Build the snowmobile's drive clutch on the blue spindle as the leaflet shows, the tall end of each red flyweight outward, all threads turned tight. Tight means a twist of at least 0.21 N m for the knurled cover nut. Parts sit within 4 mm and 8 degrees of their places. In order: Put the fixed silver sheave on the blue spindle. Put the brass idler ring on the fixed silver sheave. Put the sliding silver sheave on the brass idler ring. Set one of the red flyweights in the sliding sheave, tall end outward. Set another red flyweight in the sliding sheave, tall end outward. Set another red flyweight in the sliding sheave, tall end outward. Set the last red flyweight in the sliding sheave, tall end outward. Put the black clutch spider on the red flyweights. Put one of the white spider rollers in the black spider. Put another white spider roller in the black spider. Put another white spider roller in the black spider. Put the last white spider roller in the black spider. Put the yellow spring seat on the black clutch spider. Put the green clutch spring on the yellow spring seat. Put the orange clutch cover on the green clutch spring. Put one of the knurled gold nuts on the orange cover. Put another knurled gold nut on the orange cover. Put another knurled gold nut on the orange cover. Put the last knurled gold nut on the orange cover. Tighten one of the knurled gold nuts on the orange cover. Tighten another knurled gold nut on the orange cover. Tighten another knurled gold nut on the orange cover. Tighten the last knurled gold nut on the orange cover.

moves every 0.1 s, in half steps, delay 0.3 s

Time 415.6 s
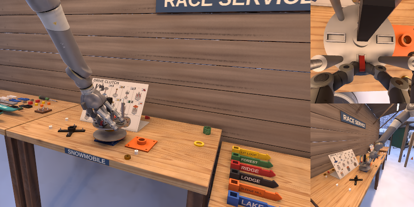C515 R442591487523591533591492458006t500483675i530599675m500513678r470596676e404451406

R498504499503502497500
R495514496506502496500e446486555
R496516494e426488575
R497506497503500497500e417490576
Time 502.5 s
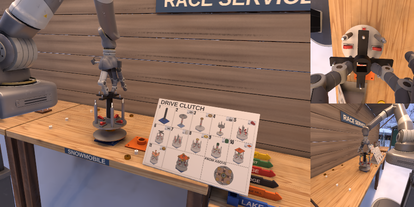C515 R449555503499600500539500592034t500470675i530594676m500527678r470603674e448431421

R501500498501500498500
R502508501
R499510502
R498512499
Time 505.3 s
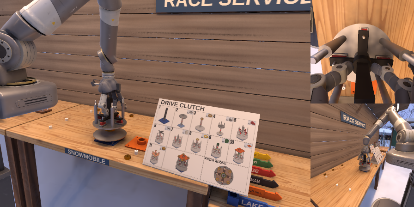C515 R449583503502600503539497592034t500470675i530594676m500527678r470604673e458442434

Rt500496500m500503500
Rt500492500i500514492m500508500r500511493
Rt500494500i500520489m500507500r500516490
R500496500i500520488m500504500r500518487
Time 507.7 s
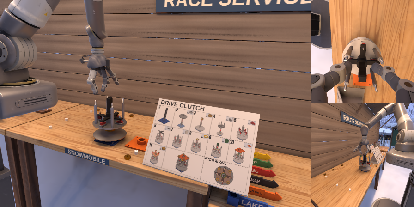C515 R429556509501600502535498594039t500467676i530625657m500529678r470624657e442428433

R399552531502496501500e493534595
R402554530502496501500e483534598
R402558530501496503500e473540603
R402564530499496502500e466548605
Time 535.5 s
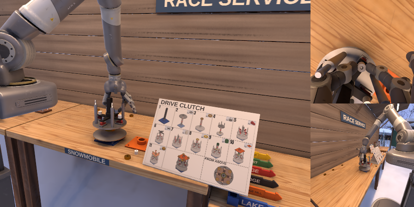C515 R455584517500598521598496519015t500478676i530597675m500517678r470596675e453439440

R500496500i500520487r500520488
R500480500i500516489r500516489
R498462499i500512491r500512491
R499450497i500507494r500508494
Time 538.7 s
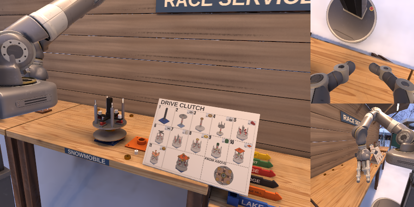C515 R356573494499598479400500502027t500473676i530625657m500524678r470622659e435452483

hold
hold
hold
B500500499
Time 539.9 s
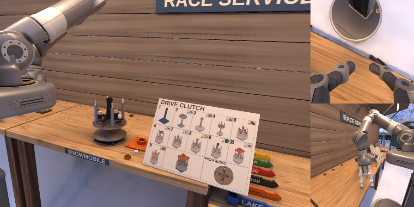C515 R359579494499598479400500501027t500473676i530625657m500524678r470622659e437455481

R501500498 B488501447
B487501442
B487501438
B486501434
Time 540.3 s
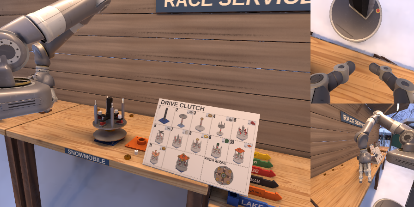C515 R370579492496598479401500516027t500473676i530625657m500524678r470622659e444455468

B484501430
B483501427
R501498498 B483501424
B483501422
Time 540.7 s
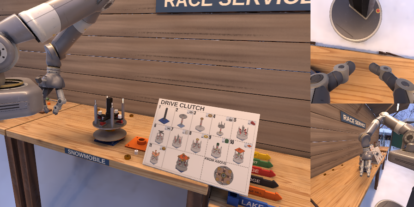C515 R384579487492598480406500535027t500473676i530625657m500524678r470622659e452455449

R502500501 B483501420
B482502418
B481502417
B482502418
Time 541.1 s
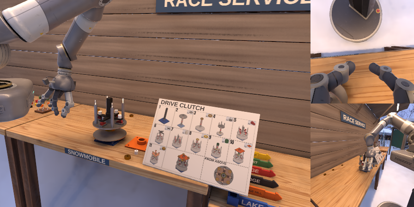C515 R399579478488598483418500557027t500473676i530625657m500524678r470622659e456455424

B482502419
B482502418
B482502420
B482502422
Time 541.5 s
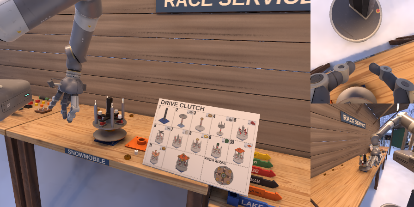C515 R412579464484598487435500576027t500473676i530625657m500524678r470622659e453455398

B483502424
B484502426
B484502429
B485501432
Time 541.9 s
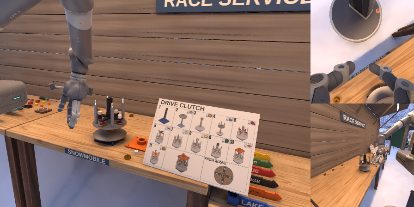C515 R420579448481598491456500590027t500473676i530625657m500524678r470622659e444455374

B486501436
R499500502 B487501439
B488501443
B489501449
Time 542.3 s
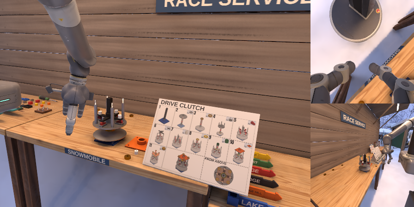C515 R424579433480598495476500597027t500473676i530625657m500524678r470622659e431455356

B490501454
B491501459
B492501464
B494501471
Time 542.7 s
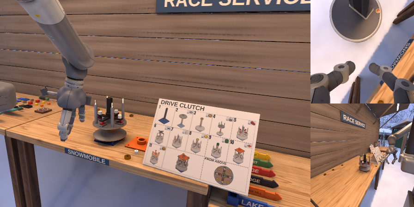C515 R425579422479598499492500600027t500473676i530625657m500524678r470622659e420455344

B495501477
B496501482
R499500502 B498501488
hold
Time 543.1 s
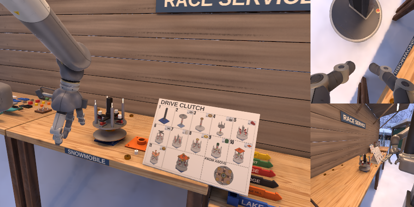C515 R425579415479598501501500600027t500473676i530625657m500524678r470622659e412455338

B504501502
B511501509
B520501516
B529501521
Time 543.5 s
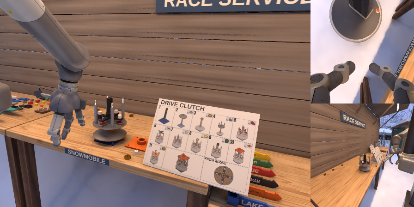C515 R425579414479598501503500600027t500473676i530625657m500524678r470622659e411455337

B537501526
B543502532
B550502539
B555502544
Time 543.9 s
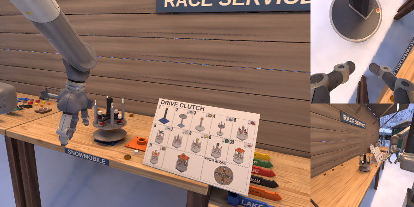C515 R433579415479598499495500600027t500473676i530625657m500524678r470622659e426455337

R502500501 B559502549
B563503553
B566503557
B568503558
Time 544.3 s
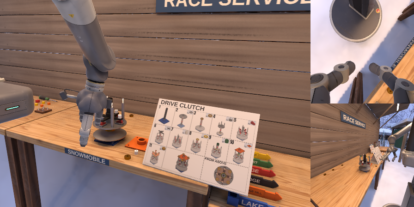C515 R450579416479598496480500598027t500473676i530625657m500524678r470622659e454455338

B568503559
B567503559
B565503558
B562503556
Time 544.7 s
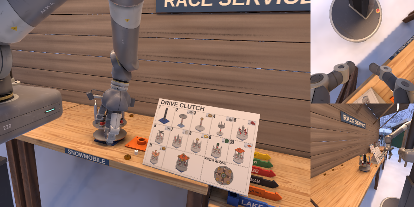C515 R470578422480598492462500593027t500473676i530625657m500524678r470622659e489455346

B558503552
B553503547
B548502542
R498500499 B541502535
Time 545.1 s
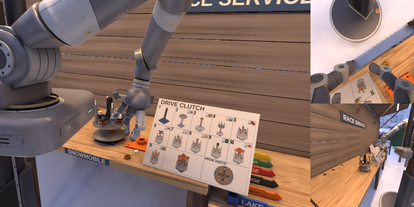C515 R488579430482598489446500584027t500473676i530625657m500524678r470622659e519455359

B534501529
B526501522
B518501515
B509500507
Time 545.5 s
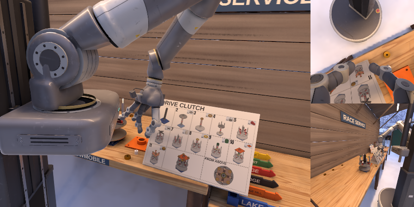C515 R498579438483598487437500577027t500473676i530625657m500524678r470622659e538455371

hold
hold
hold
R502500501
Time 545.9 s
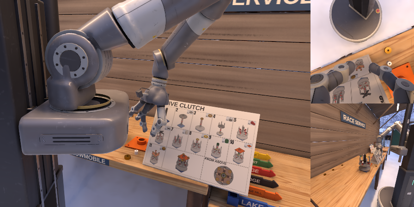C515 R501579440484598487435500576027t500473676i530625657m500524678r470622659e543455374

hold
hold
hold
hold
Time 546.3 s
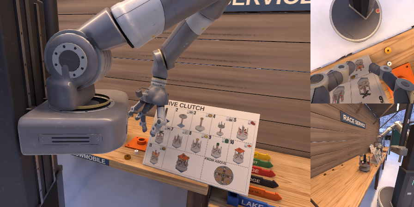C515 R501579440484598487435500576027t500473676i530625657m500524678r470622659e543455374

R496482505500494500500t500496500m500504500
R487468512500484500500t500495500m500505500
R465478532500464500500t500496500
R445498550500446500500
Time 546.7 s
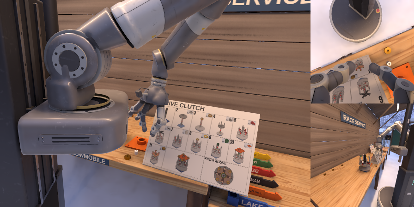C515 R501577440484598486433500575029t500473676i530625657m500525678r470622659e542454374

R437528562498440499500e494530617
R437552562498444499500
R444568554500448500500
R455576547502450501500
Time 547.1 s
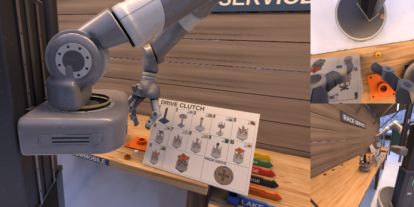C515 R490577450490598481411500546037t500469676i530625657m500529678r470622659e540456392

R478578537502462501500
R504572525503480499500e498552546
R517562517
R520556514
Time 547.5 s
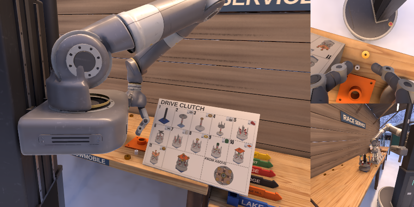C515 R481593461497597478401500511037t500469676i530625657m500529678r470622659e535468416

R520554514
R521550512
R514532507
hold
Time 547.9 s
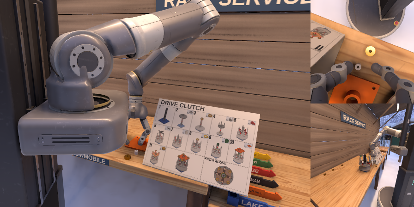C515 R485607464498598478400500509037t500469676i530625657m500529678r470622659e536478421

hold
hold
hold
R500510506t500505500m500495500r500502498
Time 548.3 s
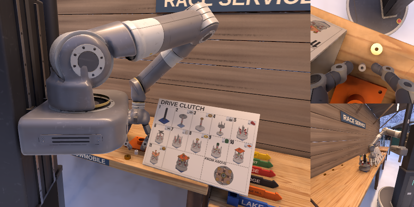C515 R487611465498598479400500509037t500469676i530625657m500529678r470622659e537480422

R499520515
R500524513t500505500m500495500
R499522504t500505500m500495500r500503497
R501514498502500501500t500505500m500495500e507518498
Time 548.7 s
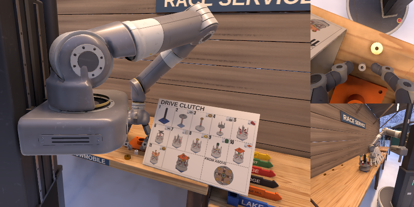C515 R487613467498598479400500509031t500472676i530625657m500526678r470622660e536482424

R501508498t500505500m500495500e508512495
R500504500t500505500m500495500e499504502
Rt500504500m500495500e499502502
Rt500505500m500495500
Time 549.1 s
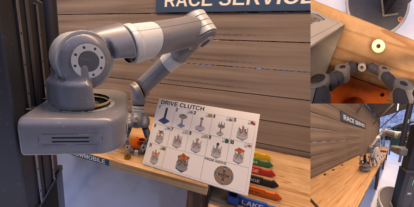C515 R487617467498598479400500509020t500477676i530625657m500520678r470621660e537485424

Rt500501500m500499500
Rt500504498i500499501m500493497r500503498
R497500497t500508497i500495504m500486494r500499501
R484486490t500511495i500491508m500482492r500494505
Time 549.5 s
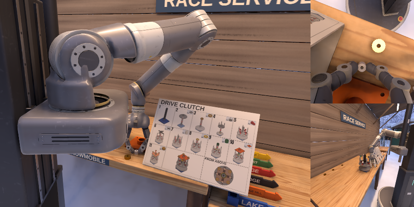C515 R487616468498598479400500509014t500479676i530625657m500517679r470621660e537485424

R471464485500498500500t500509497m500486495r500492506
R453436483500494500500t500506498i500492506m500492497r500491507
R441412487499490502500t500504499i500492506m500493498r500493505
R434398495499488502500t500505498i500493505m500492497r500493505e473440499
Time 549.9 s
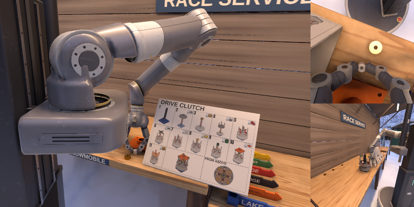C515 R484613466498598480400500508011t500481675i530617664m500515678r470616664e536482424

R430394504500488500500t500506498i500494504m500490496e467444503
R429394514498490499500t500508497i500497502m500488495e462446510
R428394523497490501500t500509497i500497502m500487495e457450514
R429398536497488501500t500510496i500497502m500485494e453458519
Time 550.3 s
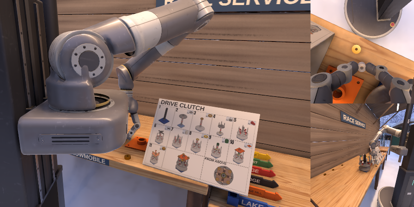C515 R470592465500598480400500500012t500480675i530608670m500516678r470608670e530469423

R432404547497488501500t500511496i500498501m500483493e448466526
R434416563500486500500e442476536
R438434575500486500500e439490546
R452472574499486502500i500498501
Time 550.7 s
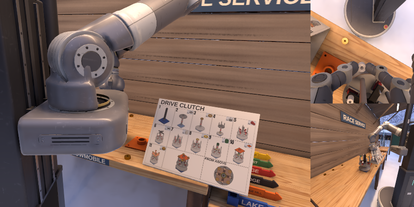C515 R454569472501598480400500491011t500481675i530605672m500515678r470607671e520459427

R468514563499488502500
R486552539500492500500
R494574517i500497501r500499500
R499572504e504544525
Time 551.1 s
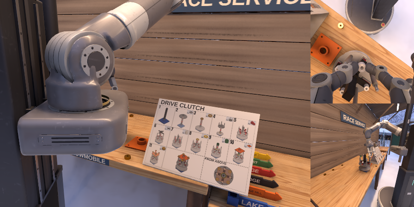C515 R444562487503598479402499480011t500481675i530604673m500515678r470607671e508460438

R500556500i500497501r500498501e506536517
R502532501i500496502r500495503
Rt500509497i500495502m500486494
Rt500507497m500488495
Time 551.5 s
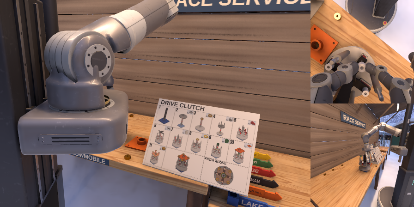C515 R443577489504598479402499479011t500481675i530600674m500515678r470605671e507469444

Rt500504499i500497501m500493498
Ri500499500
R500500500501500504500i500501499r500501499
R499500497500500506500i500502499
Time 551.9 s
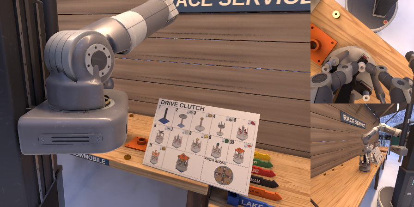C515 R443578489504598480402499479012t500481675i530595676m500516678r470601674e507469444

R501502498
R499506497i500502499r500499500
R498510499
R500510500r500497501
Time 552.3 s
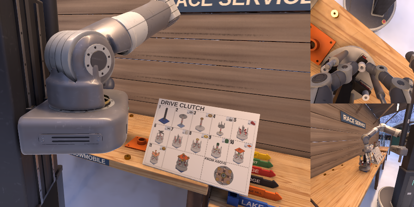C515 R443579489501598480402496479012t500480676i530596675m500516678r470602673e509470443

R501510498
R501510498
R500510500
R500510500
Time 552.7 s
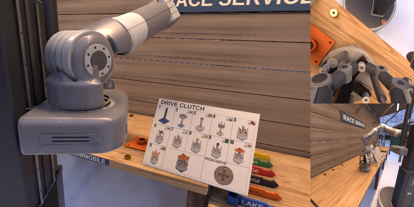C515 R443581489501598479402497479012t500480676i530597675m500516678r470599674e509471444

R500508500
R500506500
hold
hold
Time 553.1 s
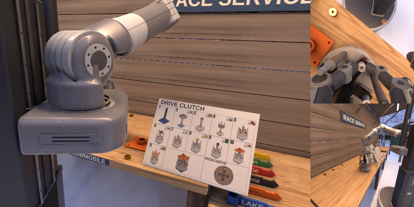C515 R443583489501598479402496479012t500480676i530597675m500516678r470598675e509473445

hold
R500502500t500502499m500496498
Rt500501500m500499500
Rt500498500m500502500
R501500498t500497500m500503500
Rt500496500m500504500
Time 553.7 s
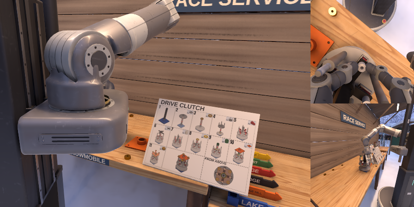C515 R443584489501598480402496479013t500480676i530597675m500516678r470598675e509473445

Rt500494500i500508496m500507500r500508496
Rt500496500i500517490r500515491
R500496500i500519488r500519488
R500476500i500517489m500501500r500515489
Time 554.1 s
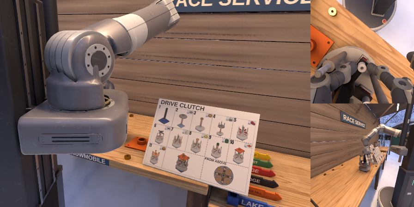C515 R443584489501598480402497479022t500476676i530599674m500521678r470600674e509473445

R500456500i500511492r500511491
R499444497i500506495r500507494e504472482
R499438497i500502498e504472482
R500436500i500503497r500503498
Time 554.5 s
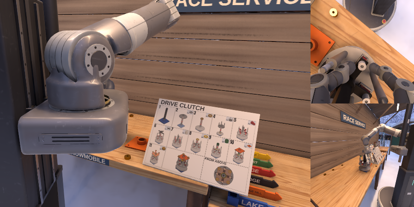C515 R443579489501598480402497479028t500474676i530622659m500525678r470620661e509470443

R500440500i500503497
R498464499i500505496
hold
hold
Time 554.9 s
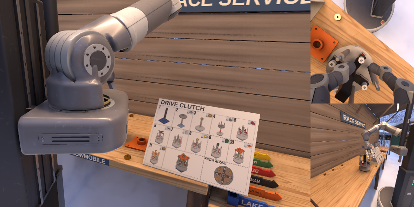C515 R443565489501598480402496479028t500474676i530620661m500525678r470625657e509462439

Ri500504496
R501500498
Rt500496502m500503501
Rt500481506i500504496m500519505
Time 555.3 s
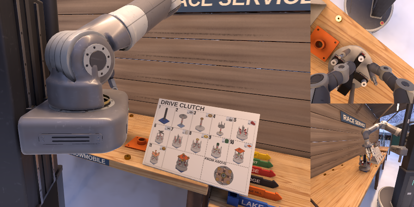C515 R443563489501598480402496479028t500474676i530623659m500525678r470625657e508462439

Rt500457506m500541505
Rt500444500m500555499
Rt500453495m500542496
Rt500473494m500527494
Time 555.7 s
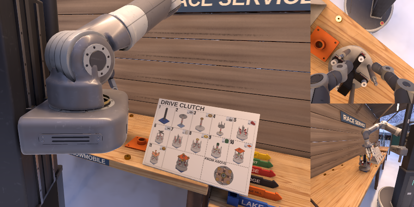C515 R443564489501598480402497479084t500447683i530622660m500554684r470625657e508462439

Rt500485495
Rt500491497
Rt500495498
R504490499t500507499i500503497m500492500
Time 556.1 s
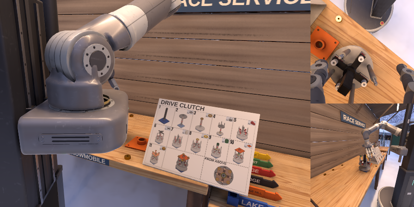C515 R443564489501598480402497479152t500411678i530622660m500589679r470625657e508462439

R515474501t500513500m500488500
R540464502m500489499
R577464505t500509499m500490499e537480458
R606472507502502501500t500507499m500489500e548486449
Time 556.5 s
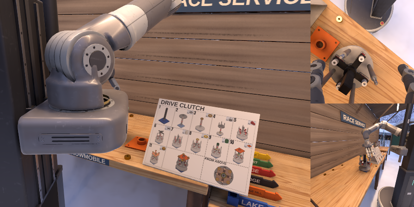C515 R444561489501598480402497479143t500415677i530621660m500582679r470625657e509460437

R623484507502508501500t500507499m500488500e550488446
R626498505502512501500t500507500m500488500e549494448
R626508505504514499500t500507500m500488500e548500449
R627518508504514499500t500508500m500488500e545508453
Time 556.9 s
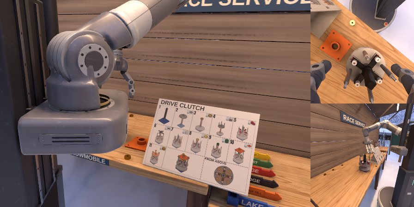C515 R466555491500598481402496481120t500425676i530621660m500568678r470625657e519456427

R625528507504514499500t500509500m500488500e542516460
R621536506507514498500t500509500m500488497e540522466
R619544505507514498500t500509500e539526469
R617550506507514498500t500509500m500494496e536534477
